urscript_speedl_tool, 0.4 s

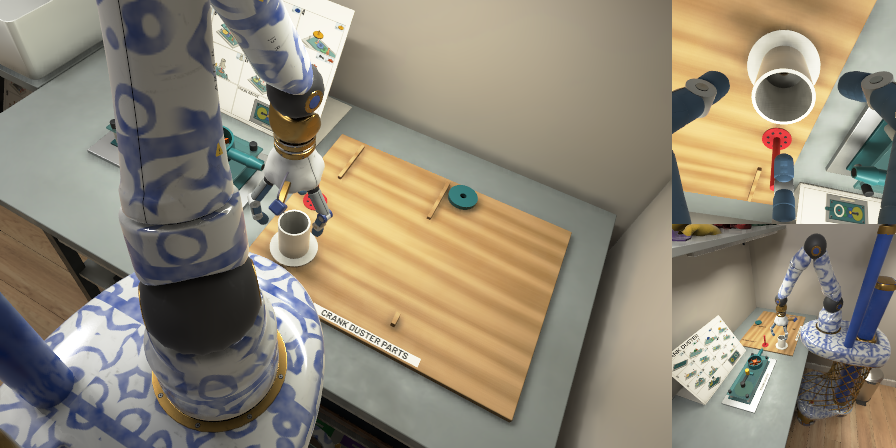R -22 664 535, 0 100 0, -74 0 67, 87, tips 0 -52 147, 45 26 146, -45 26 146. Base. Camera 785, 6 79 61, 100 -7 0

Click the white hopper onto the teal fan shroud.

speedl(in_tool([0.001, 0.000, 0.016, 0.00, 0.02, 0.02]), a=5)
rq_move(122)
set_thumb([0.000, 0.012, 0.000])
set_index([-0.012, -0.007, 0.000])
set_middle([0.013, -0.007, 0.000])
set_base([0.000, 0.000, 0.000])
